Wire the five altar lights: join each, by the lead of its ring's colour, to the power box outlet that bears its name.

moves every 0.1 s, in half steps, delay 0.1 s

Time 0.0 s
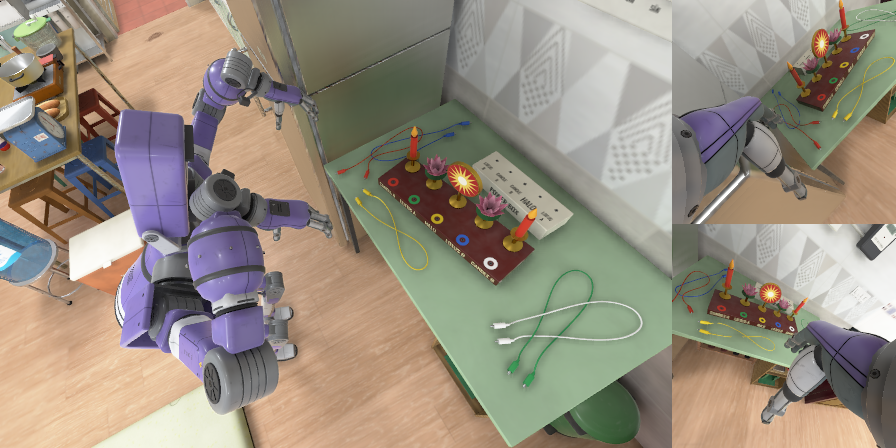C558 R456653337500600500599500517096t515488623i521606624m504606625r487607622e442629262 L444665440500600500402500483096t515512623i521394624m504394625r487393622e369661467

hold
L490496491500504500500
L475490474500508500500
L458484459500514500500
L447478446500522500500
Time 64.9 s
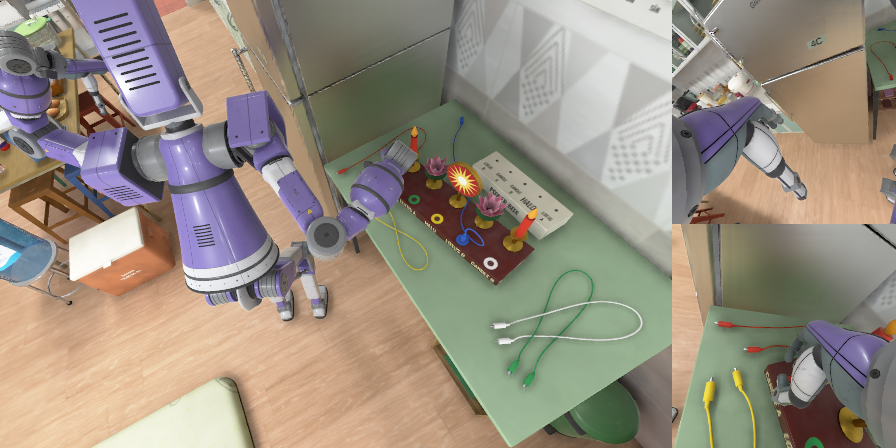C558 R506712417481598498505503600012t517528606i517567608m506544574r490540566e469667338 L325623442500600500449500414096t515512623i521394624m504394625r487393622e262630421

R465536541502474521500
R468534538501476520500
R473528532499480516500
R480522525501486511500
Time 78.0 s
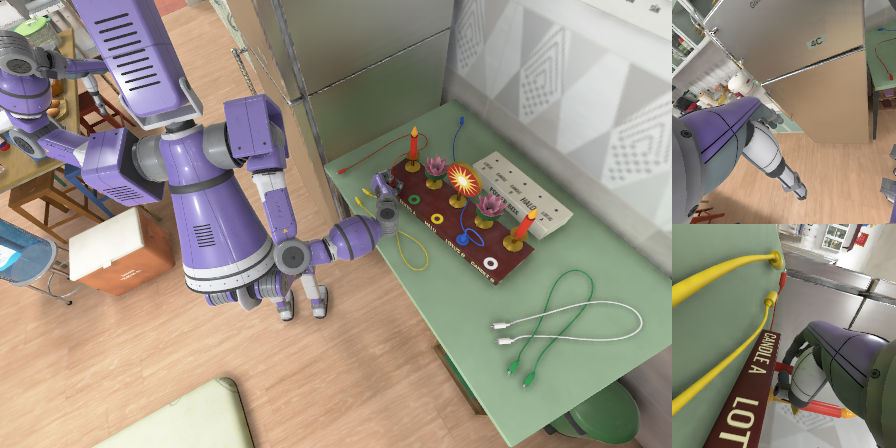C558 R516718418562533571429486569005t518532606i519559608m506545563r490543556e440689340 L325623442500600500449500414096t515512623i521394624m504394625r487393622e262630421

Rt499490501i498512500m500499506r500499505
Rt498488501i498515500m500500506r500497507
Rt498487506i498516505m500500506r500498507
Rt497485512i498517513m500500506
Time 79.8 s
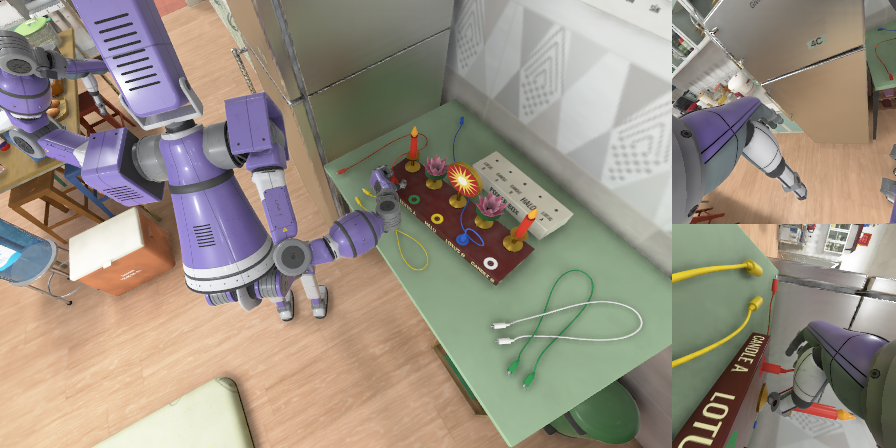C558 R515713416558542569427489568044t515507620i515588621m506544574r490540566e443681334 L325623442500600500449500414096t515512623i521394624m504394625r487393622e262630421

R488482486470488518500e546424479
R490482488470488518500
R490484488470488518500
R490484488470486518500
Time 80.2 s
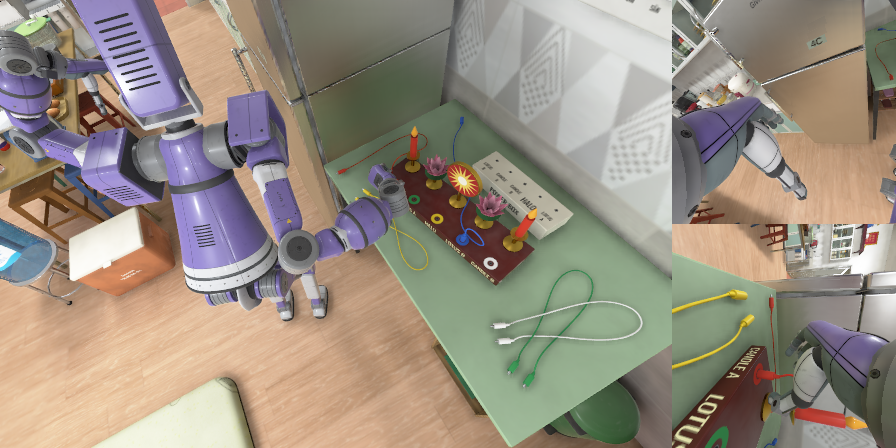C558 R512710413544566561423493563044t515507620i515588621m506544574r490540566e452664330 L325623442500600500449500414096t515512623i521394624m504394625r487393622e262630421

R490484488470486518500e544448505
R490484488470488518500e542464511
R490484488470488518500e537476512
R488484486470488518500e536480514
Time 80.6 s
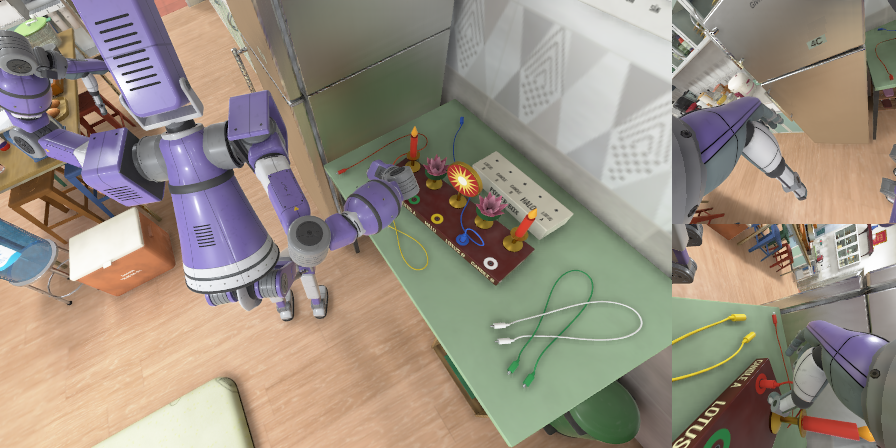C558 R509707410529583548418496557044t515507620i515588621m506544574r490540566e462653330 L325623442500600500449500414096t515512623i521394624m504394625r487393622e262631421

R488484486473490518500e535482515
R488484486474490517500e532488516
R490484488478492512500e520496510
R491486489483494509500e516496509
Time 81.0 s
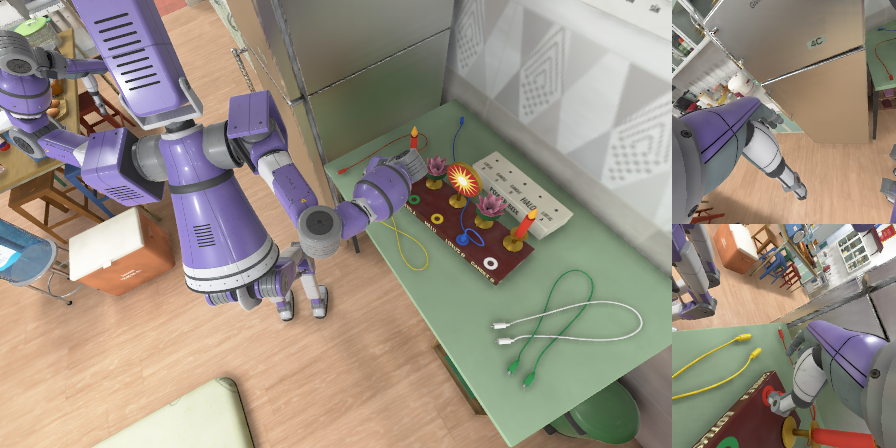C558 R506704406515594531414496551044t515507620i515588621m506544574r490540566e469650333 L325623442500600500449500414096t515512623i521394624m504394625r487393622e262630421

Re509498505
R497496497497498503500
hold
hold
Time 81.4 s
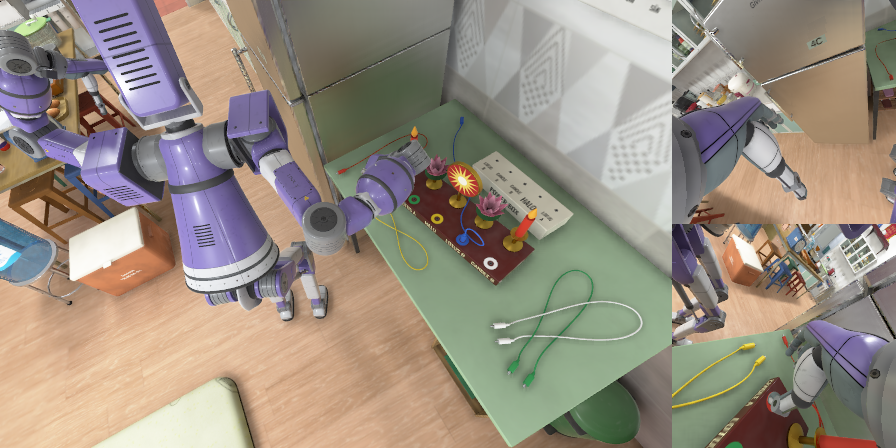C558 R504702405510596525413496549044t515507620i515588621m506544574r490540566e471649334 L325623442500600500449500414096t515512623i521394624m504394625r487393622e262630421

R490512488501506499500t500502498i500497496e475520488
R476524476503514494500t501507490i501491487e446544476
R465534468502522491500t501512487i501488488e418556471
R460542466502528491500t501511489i501489491e405544470
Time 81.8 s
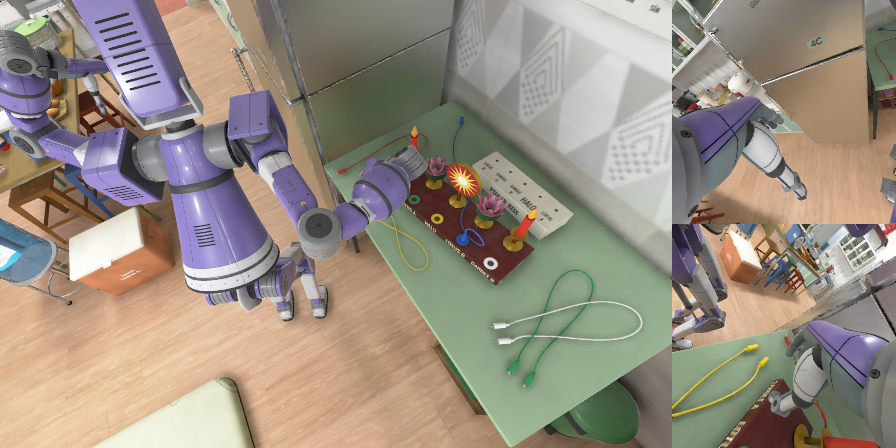C558 R502705402512596525415497553039t515510617i515583616m506544574r490540566e465654332 L325623442500600500449500414096t515512623i521394624m504394625r487393622e262630421

R463546472501534493500t501510495i501490498e407536477
R469544483500536494500t501505498i501494499e417526484
R477538498498536496500i501495500e437518492
R485536511498538496500i500497500e451502491
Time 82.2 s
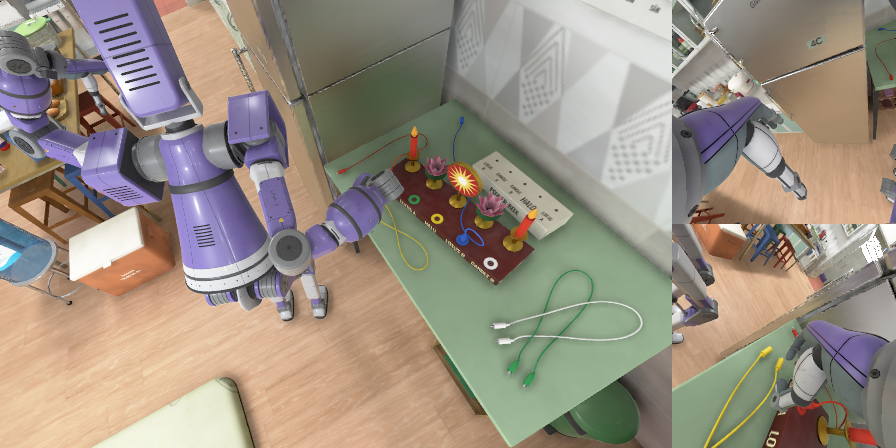C558 R495714396523595521429501571020t516522607i517570608m506544574r490540566e447662327 L325623442500600500449500414096t515512623i521394624m504394625r487393622e262630421

R491532522497540497500e478478491
R496528526497540500500t500503500e495474493
R500522527497538506500t500504500i500499500
R504518525498536509500t500501500i500498499
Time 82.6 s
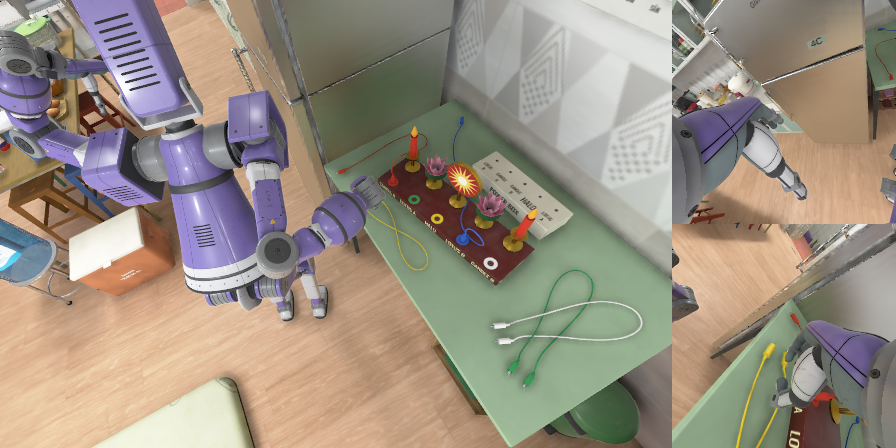C558 R493721399530595512452504588017t517523606i517567608m506544574r490540566e441659326 L325623442500600500449500414096t515512623i521394624m504394625r487393622e262630421

R505514521499534513500t500505499i501494498m500500499r500500499
R505510515501534517500t501500500i500499500m500500501r500500501
R506506511501534523500t501505499i501496499m500500499r500500499
R508502510501532523500t500500501i499503501m500500501r500500501
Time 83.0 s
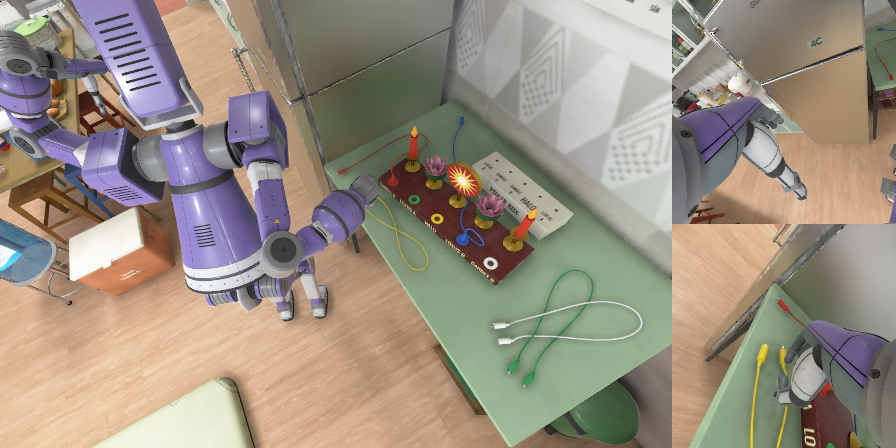C558 R494724403523597504476502597011t517528606i518563607m506544573r490540565e443661326 L325623442500600500449500414096t515512623i521394624m504394625r487393622e262630421

R508500510503530524500
R507500504504528525500t500498501i499503501
R507498501503528527500
R507498501503526527500
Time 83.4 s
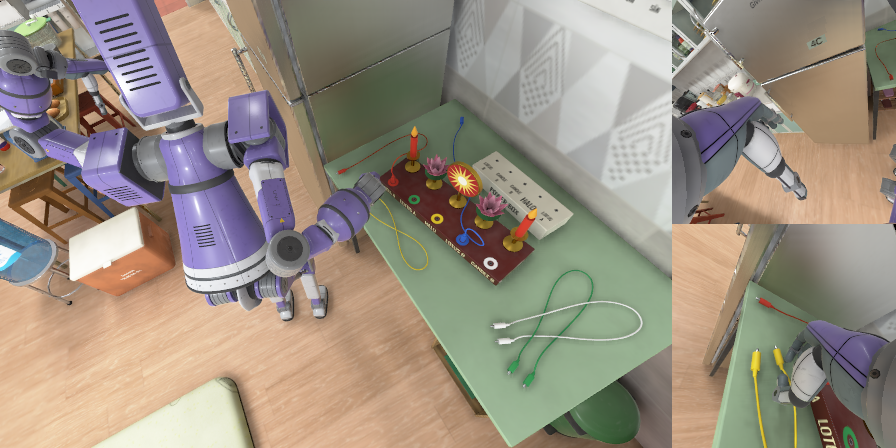C558 R495724405506600503498498600012t517528607i517566608m506544574r490540566e447662327 L325623442500600500449500414096t515512623i521394624m504394625r487393622e262630421

R507496501504526528500
R506496500505526527500
R507496498504528528500
R508496497504526528500
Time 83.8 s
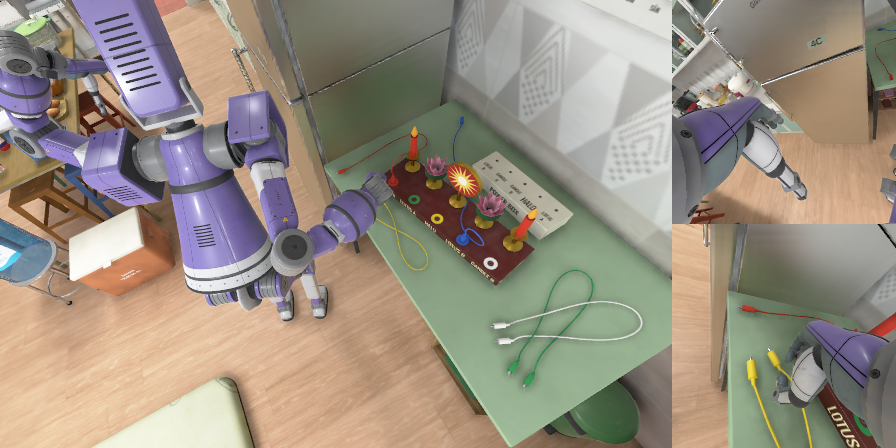C558 R495724405487599506518496598013t517527607i517566608m506544574r490540566e449662328 L325623442500600500449500414096t515512623i521394624m504394625r487393622e262630421

R508494497504524525500
R506496497504522522500
R504496496504518520500
R503496497502514515500
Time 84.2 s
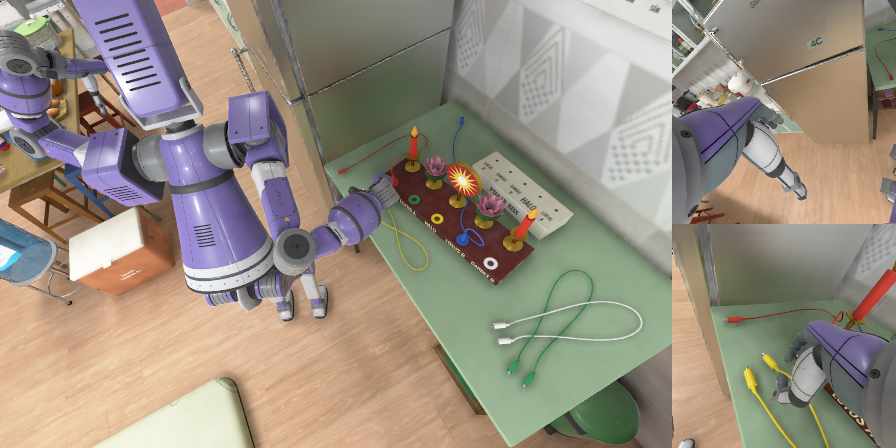C558 R496723405471595513536499593013t517527607i517566608m506544574r490540566e450662328 L325623442500600500449500414096t515512623i521394624m504394625r487393622e262630421

R503498500502508507500
hold
hold
R499500499500500500500
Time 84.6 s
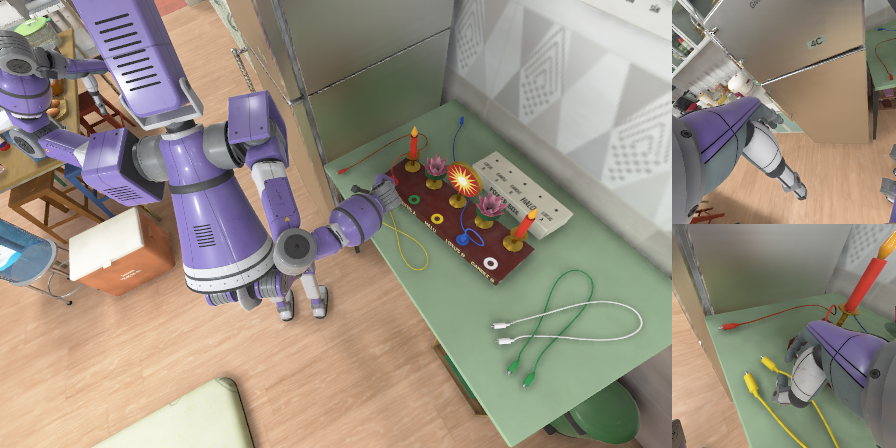C558 R496722405465592517542500591013t517527607i517566608m506544574r490540566e450662328 L325623442500600500449500414096t515512623i521394624m504394625r487393622e262630421

R497500503
R490504520497500497500
R480510536497500494500
R478526539498500493500
R483540531498500493500
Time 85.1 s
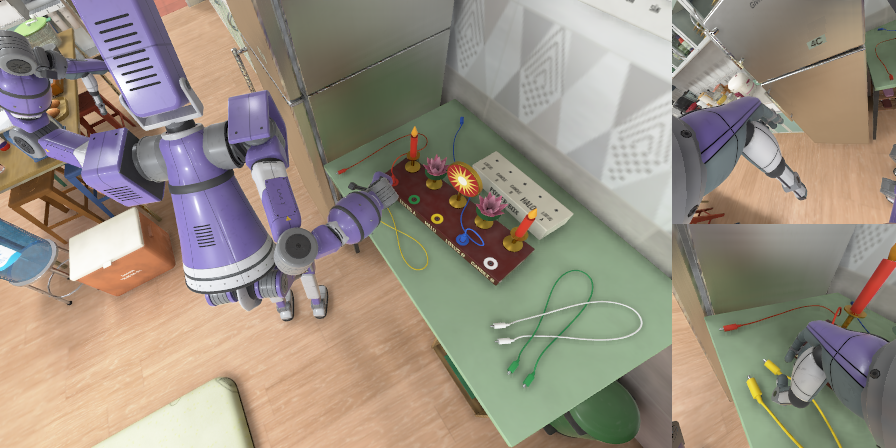C558 R494723408467593515542500591013t517527607i517566608m506544574r490540566e451662328 L325623442500600500449500414096t515512623i521394624m504394625r487393622e262630421

R491542516
R496532504
R500518500
hold
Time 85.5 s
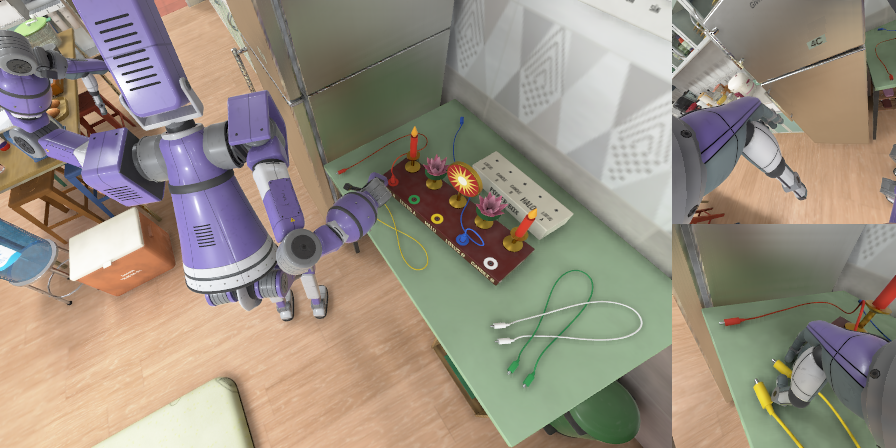C558 R492731413469594515542500591013t517527607i517566608m506544574r490540566e452666330 L325623442500600500449500414096t515512623i521394624m504394625r487393622e262630421

hold
hold
hold
R500502500t500504500i501496500
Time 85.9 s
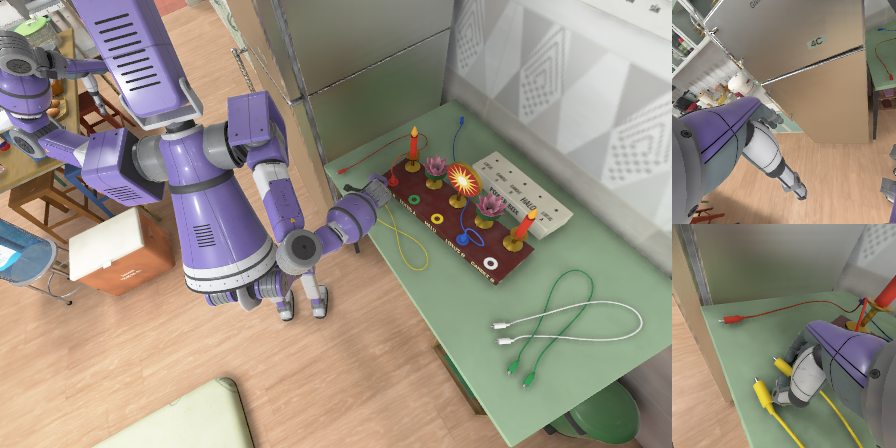C558 R492731412470594515542499591013t518527606i517566608m506544574r490540566e451667330 L325623442500600500449500414096t515512623i521394624m504394625r487393622e262630421

R500504500t500505500i501495500
Ri501495500
Ri500495500
Ri500495500
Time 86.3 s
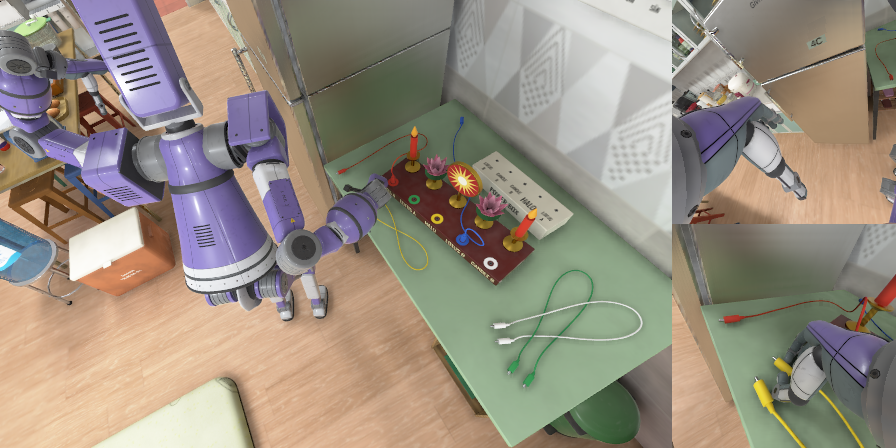C558 R492731412470594515542500591006t518531606i518562608m506544574r490540566e451667330 L325623442500600500449500414096t515512623i521394624m504394625r487393622e262630421

Ri500499500
Rt500503498i501496497m500500499r500500499
Rt500509495i502491494m500500497r500500497
Rt501513493i503487492
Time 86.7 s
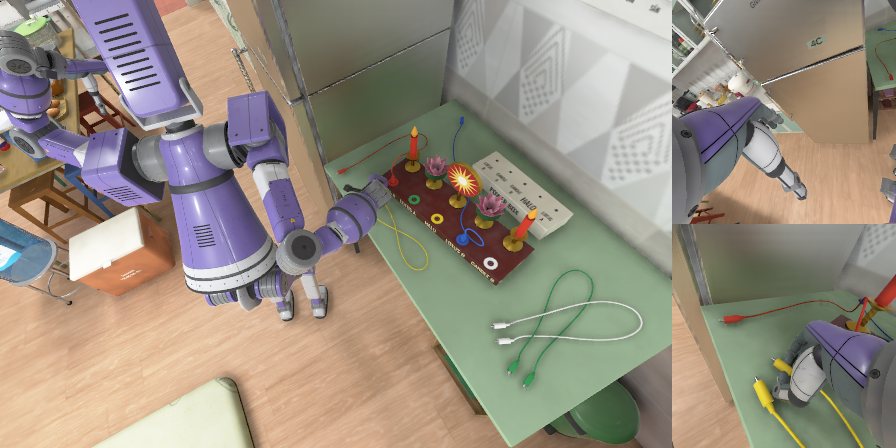C558 R492732412470594515542500591004t518532606i518559607m506544574r490540566e451667330 L325623442500600500449500414096t515512623i521394624m504394625r487393622e262630421

Rt501510495i502490494m500500497r500500497
R500500500t501506498i500492497m500500497r500500497
Rt502504500i497494499m500500497
Ri499494498m500500497r500500497
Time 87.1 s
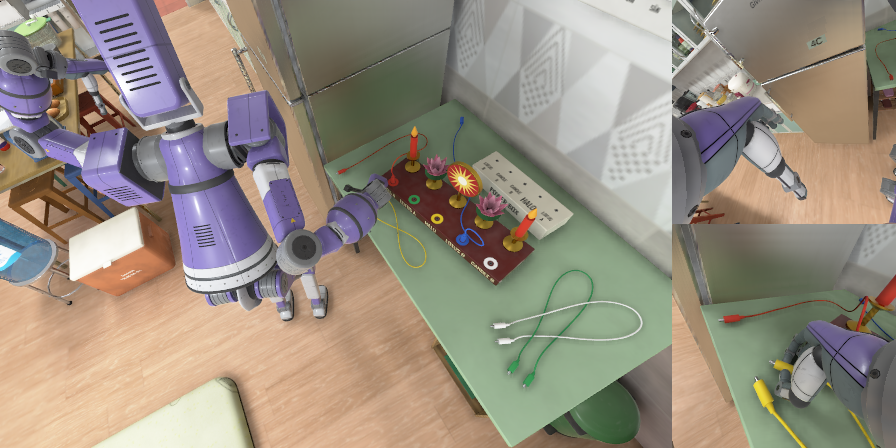C558 R492732412469594515542500591001t517535605i519558607m506544570r490540562e452667330 L325623442500600500449500414096t515512623i521394624m504394625r487393622e262630421

Rt502505498i501493497m500500497r500501497
Rt502507497i502491496m500500497
R500500497t502509495i502489494m500500497r500501497
R494488483t502511495i502488493m500500497
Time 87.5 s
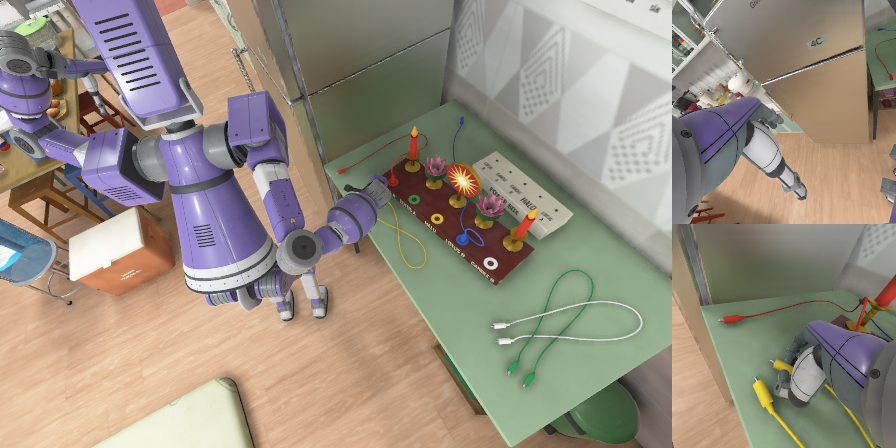C558 R492732412470594515542500591002t518534606i519558608m506544566r490541558e452667330 L325623442500600500449500414096t515512623i521394624m504394625r487393622e262630421

R490474469497500497500t502510495r500501498
R495464455492504488500t501505498i500494497m500501498
R507462447488508481500t502504498r500501499
R529466453486512477500
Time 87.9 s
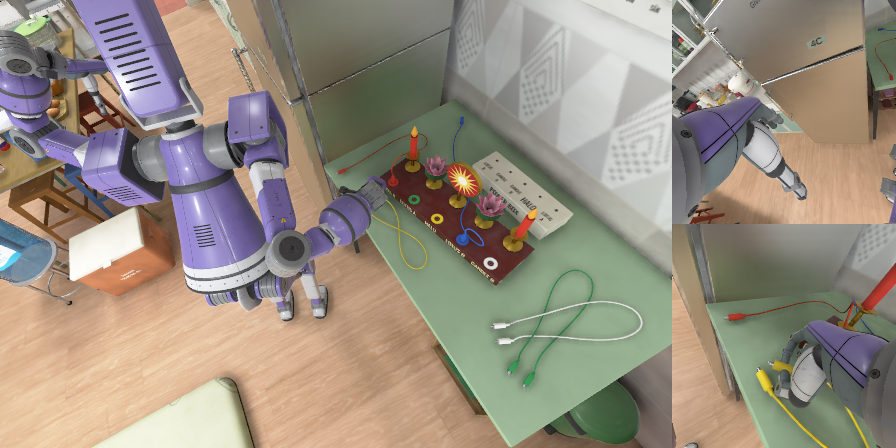C558 R491727407473595512543500590001t517535605i522557608m506544563r490542556e446662327 L325623442500600500449500414096t515512623i521394624m504394625r487393622e262630421

R548474468485514475500t502505497i501493496
R561478477483518474500t501504498i501494497
R564480480482518473500
R566480481482518473500
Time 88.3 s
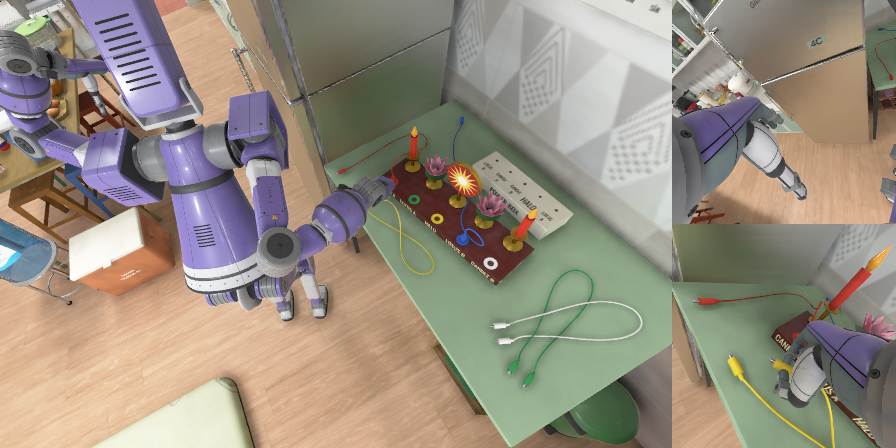C558 R501721399491600503552502585002t519534606i519558608m506545563r490543556e443655325 L325623442500600500449500414096t515512623i521394624m504394625r487393622e262630421

R566480481482516473500
R559480480480514474500t501506497i502492496
R557480479476514473500t501505497i501493496
R553480478473512476500
